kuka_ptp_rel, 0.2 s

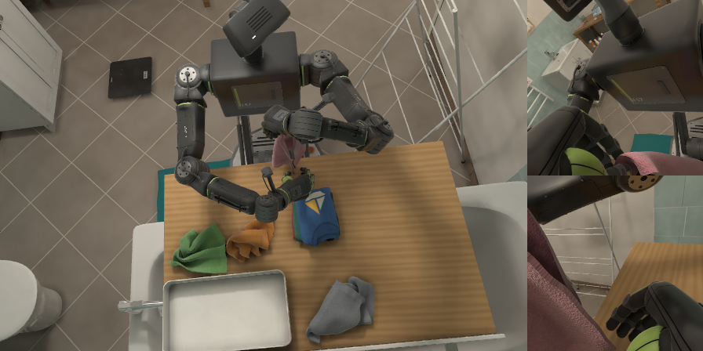R joints 81 4 -70 67 127 -89 -14, 361 106 1009, -69 -7 -72, -10 99 0, 29, tips 15 25 124, 21 69 126, 4 69 125, -13 70 122, -28 72 109. L joints 100 24 -47 92 141 -109 -40, 301 79 1201, -4 -4 -100, 74 67 -6, 0, tips 19 -42 123, 19 -59 125, 2 -49 126, -13 -48 122, -27 -49 110. Torso joints 358. Base. Camera 871 118 2248, -38 -9 -92, 4 99 -11

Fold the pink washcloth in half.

R: PTP_REL {A1 -0.05, A2 0.06, A3 -0.01, A4 0.21, A5 -0.02, A6 0.09, A7 0.09}
R: GRIP(23.2)
R: SET_thumb({thumb_x -0.1, thumb_y 4.2, thumb_z 0.0})
R: SET_index({index_x -0.8, index_y -7.3, index_z 0.4})
R: SET_middle({middle_x 0.0, middle_y -4.9, middle_z 0.0})
R: SET_ring({ring_x 0.0, ring_y -4.9, ring_z 0.0})
R: SET_little({little_x -0.1, little_y -4.9, little_z 0.0})
